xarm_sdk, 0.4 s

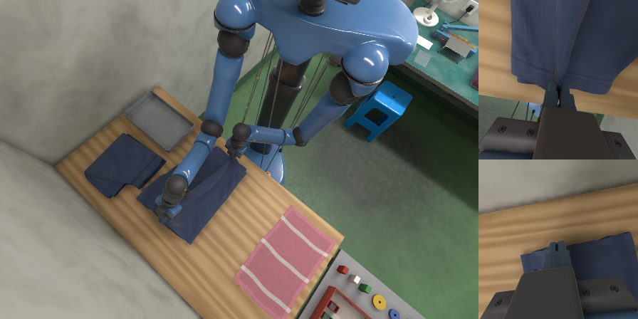R 723 -216 168, 54 -14 -83, -26 -97 0, 3. L 307 -86 82, 17 -4 -98, -25 -97 0, 8. Base. Camera 727 53 1178, -36 -9 -93, -42 90 8
right.set_servo_cartesian([723.0, -215.8, 168.5, -179.9, -33.9, -15.0])
right.set_gripper_position(23)
left.set_servo_cartesian([306.7, -86.1, 81.7, -179.9, -10.0, -14.8])
left.set_gripper_position(71)
base.move(0.0, 0.0, 0.0)

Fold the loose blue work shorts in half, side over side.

right.set_servo_cartesian([723.5, -214.8, 168.6, -180.1, -33.8, -14.9])
right.set_gripper_position(8)
left.set_servo_cartesian([307.2, -84.8, 81.6, -180.0, -9.9, -14.7])
left.set_gripper_position(42)
base.move(-13.0, -49.3, 0.0)
